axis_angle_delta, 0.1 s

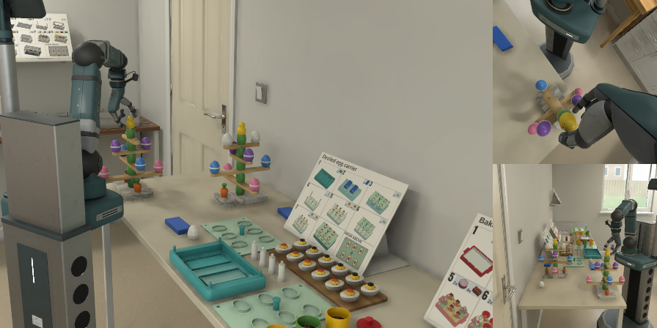R 490 203 306, 57 -19 -80, -75 26 -60, 29, tips 15 16 125, 15 77 125, 6 43 74. Base. Camera -1128 -1308 745, 83 49 -27, 52 -86 3

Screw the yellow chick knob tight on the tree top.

position: 0.0 -0.3 0.1; rotation: 0.00 0.00 1.00 27.5; gripper: 2.0; thumb: 0.0 0.6 0.0; index: 0.0 -0.5 0.0; middle: 0.0 0.0 0.0
